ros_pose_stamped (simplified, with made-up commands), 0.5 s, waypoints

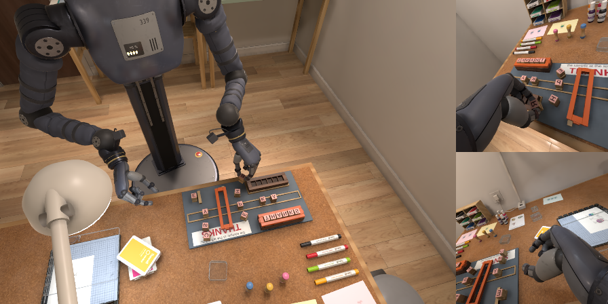R 439 -149 124, 54 61 -57, 75 -66 0, 15, tips 15 26 124, 15 67 125, 6 43 74, -10 40 66, -21 39 60. L 486 152 73, 12 -20 -97, -91 -42 -2, 4, tips 15 -33 124, 16 -61 125, 6 -44 67, -10 -40 59, -21 -39 53. Base. Camera 864 -123 811, -53 30 -79, 49 87 0
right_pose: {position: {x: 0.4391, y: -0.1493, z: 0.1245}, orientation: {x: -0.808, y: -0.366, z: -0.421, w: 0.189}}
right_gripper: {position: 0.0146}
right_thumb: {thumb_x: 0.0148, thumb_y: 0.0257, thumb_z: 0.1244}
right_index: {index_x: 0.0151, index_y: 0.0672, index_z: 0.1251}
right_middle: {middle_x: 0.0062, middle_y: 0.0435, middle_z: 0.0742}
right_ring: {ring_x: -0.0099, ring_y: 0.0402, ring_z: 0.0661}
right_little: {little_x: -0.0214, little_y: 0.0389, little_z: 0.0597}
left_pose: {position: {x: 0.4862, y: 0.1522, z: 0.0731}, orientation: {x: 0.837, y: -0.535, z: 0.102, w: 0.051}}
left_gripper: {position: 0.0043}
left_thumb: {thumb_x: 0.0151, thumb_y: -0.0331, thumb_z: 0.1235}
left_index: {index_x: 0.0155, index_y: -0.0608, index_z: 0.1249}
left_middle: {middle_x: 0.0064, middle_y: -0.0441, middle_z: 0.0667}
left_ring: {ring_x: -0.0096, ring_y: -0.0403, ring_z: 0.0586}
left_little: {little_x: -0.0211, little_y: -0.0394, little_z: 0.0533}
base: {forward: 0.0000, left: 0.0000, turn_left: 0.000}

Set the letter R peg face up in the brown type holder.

right_pose: {position: {x: 0.4391, y: -0.1492, z: 0.1245}, orientation: {x: -0.809, y: -0.366, z: -0.420, w: 0.189}}
right_gripper: {position: 0.0143}
right_thumb: {thumb_x: 0.0147, thumb_y: 0.0261, thumb_z: 0.1241}
right_index: {index_x: 0.0148, index_y: 0.0677, index_z: 0.1252}
right_middle: {middle_x: 0.0061, middle_y: 0.0434, middle_z: 0.0742}
right_ring: {ring_x: -0.0099, ring_y: 0.0402, ring_z: 0.0658}
right_little: {little_x: -0.0210, little_y: 0.0397, little_z: 0.0590}
left_pose: {position: {x: 0.4982, y: 0.1800, z: 0.0732}, orientation: {x: 0.658, y: -0.746, z: 0.085, w: 0.064}}
left_gripper: {position: 0.0000}
left_thumb: {thumb_x: 0.0163, thumb_y: -0.0463, thumb_z: 0.1191}
left_index: {index_x: 0.0173, index_y: -0.0477, index_z: 0.1203}
left_middle: {middle_x: 0.0065, middle_y: -0.0451, middle_z: 0.0626}
left_ring: {ring_x: -0.0106, ring_y: -0.0418, ring_z: 0.0564}
left_little: {little_x: -0.0212, little_y: -0.0408, little_z: 0.0513}
